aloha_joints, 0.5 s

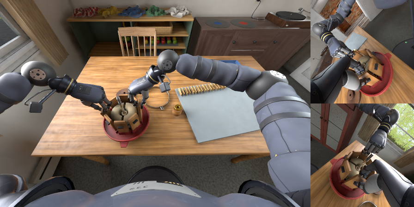R joints 81 23 -82 102 99 -58 -18, 422 79 167, -8 6 -99, -6 100 7, 7, tips 16 35 124, 24 57 126, 7 57 125, -10 43 56, -22 42 51. L joints 52 77 -51 123 113 -66 -53, 390 233 166, 9 -6 -99, 0 100 -6, 7, tips 15 -35 124, 23 -58 125, 6 -57 125, -10 -43 56, -22 -42 51. Torso joints 617. Base. Camera 124 1 569, 60 1 -80, 2 -100 0
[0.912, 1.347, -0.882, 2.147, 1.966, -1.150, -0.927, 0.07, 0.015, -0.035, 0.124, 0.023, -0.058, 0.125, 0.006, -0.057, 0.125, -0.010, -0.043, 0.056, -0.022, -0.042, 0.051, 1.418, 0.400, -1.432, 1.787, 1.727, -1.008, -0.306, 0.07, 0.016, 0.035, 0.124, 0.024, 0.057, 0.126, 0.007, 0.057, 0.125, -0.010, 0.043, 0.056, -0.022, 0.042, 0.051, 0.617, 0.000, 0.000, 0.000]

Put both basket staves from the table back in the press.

[0.940, 1.245, -0.911, 2.065, 1.924, -1.246, -0.867, 0.00, 0.015, -0.050, 0.119, 0.022, -0.050, 0.122, 0.005, -0.049, 0.121, -0.010, -0.043, 0.055, -0.021, -0.042, 0.051, 1.433, 0.390, -1.483, 1.864, 1.592, -0.973, -0.210, 0.00, 0.018, 0.051, 0.119, 0.022, 0.049, 0.123, 0.006, 0.049, 0.122, -0.010, 0.043, 0.055, -0.021, 0.042, 0.051, 0.617, 0.000, 0.000, 0.000]
